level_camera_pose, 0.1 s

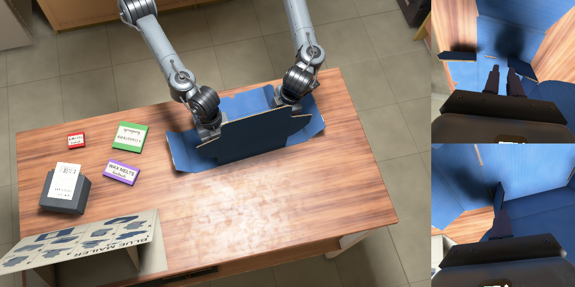R -11 1254 514, 21 94 -26, 94 -13 30, 0. L 180 1265 626, -12 99 -4, 31 0 -95, 20. Base. Camera 1343, -2 92 39, 100 2 0
R497814379521594474594487530000 L545816406488599496531500405020 B500500500

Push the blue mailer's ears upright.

R496818379521594474594488531000 L541817405488599496530500405027
